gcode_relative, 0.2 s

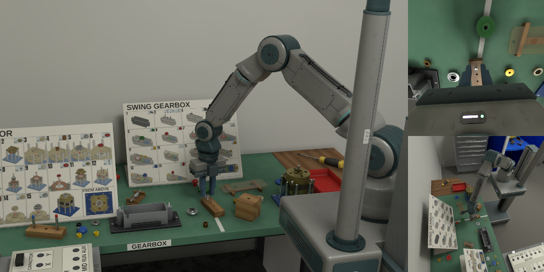R 490 343 45, 0 0 -100, 22 -97 0, 21. Base. Camera -1018 715 846, 91 -21 -36, -22 -97 2

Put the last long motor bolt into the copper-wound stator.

G91 G1 X-0.3 Y-0.4 Z-1.1
